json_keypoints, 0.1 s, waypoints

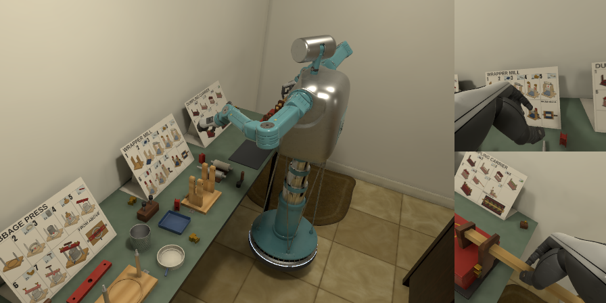R 278 -501 163, -4 25 -97, 100 -5 -5, 4, tips 15 33 124, 16 59 126, 7 45 63. L 449 347 277, 25 -43 -87, -87 -50 0, 26, tips 15 -19 124, 15 -75 125, 6 -44 74. Base. Camera -246 1670 1175, 33 -76 -56, -90 -44 7
{"right": {"points": [283.2, -531.1, 279.4, 266.6, -500.6, 163.9, 290.1, -501.8, 162.6], "thumb": [15.0, 33.3, 123.9], "index": [15.6, 59.0, 125.8], "middle": [6.9, 44.8, 62.8]}, "left": {"points": [419.0, 398.3, 381.4, 429.0, 335.3, 277.2, 468.8, 358.2, 277.3], "thumb": [14.8, -18.7, 124.2], "index": [15.0, -75.2, 125.2], "middle": [6.3, -43.9, 74.4]}, "base": [0.0, 0.0, 0.000]}

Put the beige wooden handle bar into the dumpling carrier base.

{"right": {"points": [285.4, -479.9, 280.2, 270.1, -449.3, 164.7, 290.8, -450.3, 163.5], "thumb": [16.7, 45.1, 120.1], "index": [17.7, 46.0, 121.5], "middle": [6.8, 44.8, 62.7]}, "left": {"points": [419.2, 398.3, 381.1, 429.2, 335.3, 277.0, 468.5, 357.9, 277.0], "thumb": [14.9, -18.5, 124.2], "index": [14.9, -75.1, 125.1], "middle": [6.3, -44.0, 74.5]}, "base": [-0.1, -0.6, 0.000]}
